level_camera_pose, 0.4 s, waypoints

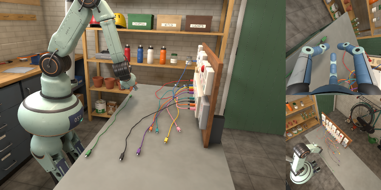R -59 385 1129, 16 62 77, 91 -39 12, 25, tips 0 -20 147, 18 10 147, -18 10 147. Base. Camera 477, 1 36 93, 100 -3 0
R485596532516562577591461512025t500500500i500500500m500500500 B500500500

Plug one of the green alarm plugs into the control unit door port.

R483608534505563578589462525025i501500500
